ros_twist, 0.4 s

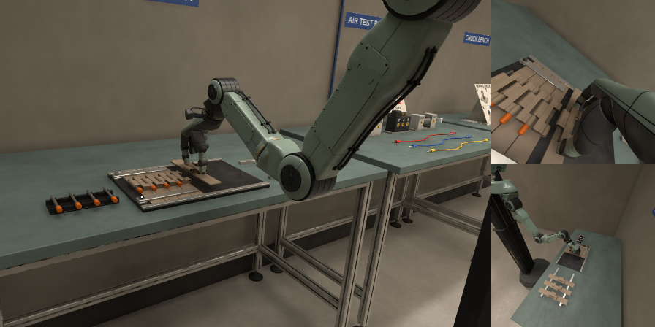R 694 -132 56, -2 1 -100, 96 -28 -2, 54, tips 19 5 149, 19 102 150, 8 54 76, -14 52 68. Camera -80 638 403, 57 -76 -30, -79 -62 7

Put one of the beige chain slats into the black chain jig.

twist: {linear: {x: 0.002, y: 0.003, z: -0.023}, angular: {x: -0.01, y: 0.03, z: 0.00}}
gripper: {position: 0.038}
thumb: {thumb_x: 0.000, thumb_y: 0.000, thumb_z: 0.000}
index: {index_x: 0.000, index_y: 0.000, index_z: 0.000}
middle: {middle_x: 0.000, middle_y: 0.000, middle_z: 0.000}
ring: {ring_x: 0.000, ring_y: 0.000, ring_z: 0.000}
